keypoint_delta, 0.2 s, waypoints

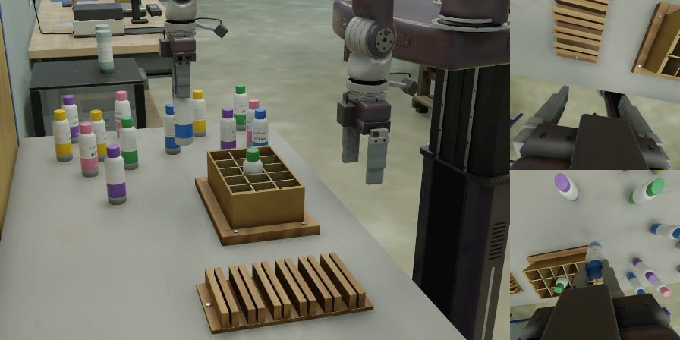R -161 392 1453, -1 100 0, -25 0 97, 27. L 184 428 1088, 0 100 0, -26 0 97, 94. Base. Camera 625, 0 37 93, 100 0 0

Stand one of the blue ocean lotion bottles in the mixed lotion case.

R574495465496500525508500475 L500500500501501499498500499 B500500500
